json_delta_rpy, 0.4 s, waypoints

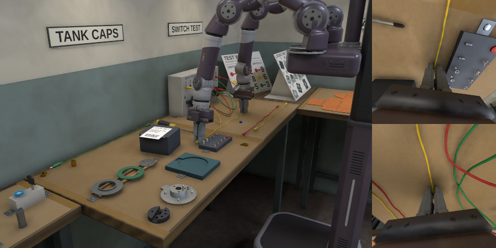R 400 -116 15, 1 -17 -98, 100 0 1, 10. L 400 352 15, 0 17 -99, -100 0 0, 9. Base. Camera -174 1332 468, 51 -80 -32, -84 -54 -2

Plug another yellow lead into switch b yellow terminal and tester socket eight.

{"right": {"position": {"x": 6.7, "y": 4.9, "z": 89.2}, "rotation": {"roll": -0.3, "pitch": -0.3, "yaw": 10.7}, "grip": 0.00}, "left": {"position": {"x": 5.9, "y": -21.9, "z": 88.8}, "rotation": {"roll": 0.3, "pitch": 0.1, "yaw": -10.4}, "grip": 0.00}}
